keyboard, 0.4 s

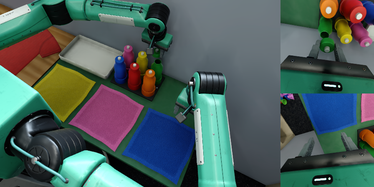R 190 630 285, -1 100 1, -83 -2 55, 77. L 93 626 585, 10 98 18, -88 0 47, 39. Base. Camera 841, 3 86 51, 100 -4 0

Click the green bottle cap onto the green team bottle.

L> d10 s2 x10
